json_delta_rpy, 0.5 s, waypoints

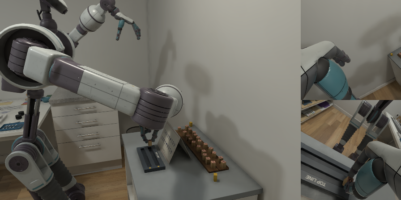R 493 -55 71, 2 0 -100, -100 6 -2, 4, tips 22 41 153, 24 74 155, 9 56 79. L 480 462 583, 0 0 -100, -100 0 0, 119, tips 21 14 152, 30 -130 154, 6 -130 154. Base. Camera 278 -1091 619, 20 93 -30, 97 -22 -3

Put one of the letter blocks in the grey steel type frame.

{"right": {"position": {"x": 0.0, "y": 2.3, "z": -26.3}, "rotation": {"roll": 0.1, "pitch": -0.1, "yaw": 0.0}, "grip": 0.00, "thumb": {"thumb_x": 0.4, "thumb_y": 1.1, "thumb_z": -0.4}, "index": {"index_x": 0.0, "index_y": -0.8, "index_z": -0.4}, "middle": {"middle_x": 0.0, "middle_y": 0.1, "middle_z": 0.1}}, "left": {"position": {"x": 0.0, "y": -0.1, "z": 0.2}}, "base": {"forward": -0.1, "left": -0.2, "turn_left": 0.0}}
